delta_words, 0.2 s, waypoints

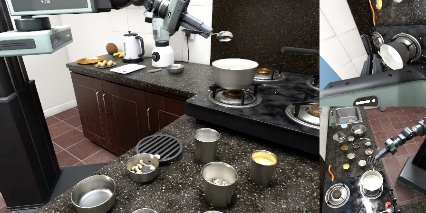R 145 89 752, 81 47 -37, -35 87 35, 6. Camera 429, -2 41 91, 100 5 0

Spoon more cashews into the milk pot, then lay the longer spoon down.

R left 4 down 1 near 6 tipaway 8 cw 2 tipright 3 close 6
